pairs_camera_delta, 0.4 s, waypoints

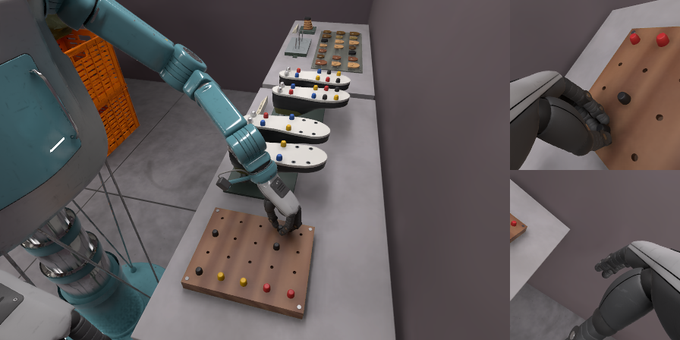R -195 190 308, 1 73 68, 94 22 -26, 96, tips 15 -12 123, 21 106 124, 4 106 125. L 62 135 692, 1 73 68, -82 -38 42, 8, tips 15 -34 125, 25 -56 126, 7 -57 125. Base. Camera 586, -1 -73 -68

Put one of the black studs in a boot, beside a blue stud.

R: position x=+0 y=+0 z=+0 | L: position x=+1 y=-23 z=-14 grip=-8 thumb thumb_x=+1 thumb_y=-10 thumb_z=-3 index index_x=-1 index_y=+5 index_z=-2 middle middle_x=+0 middle_y=+4 middle_z=-2 | base forward=+0 left=+0 turn_left=+0.0
